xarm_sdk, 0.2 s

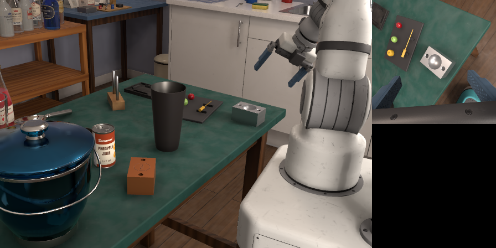R 273 -393 164, 53 -10 -84, -76 -49 -42, 110. Base. Camera -15 798 530, 39 -82 -41, -89 -45 4
arm.set_servo_cartesian([273.0, -392.7, 164.5, -153.2, -20.0, -66.8])
arm.set_gripper_position(850)
base.move(0.0, 0.0, 0.0)

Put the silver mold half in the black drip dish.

arm.set_servo_cartesian([275.8, -391.2, 155.9, -157.8, -25.2, -54.3])
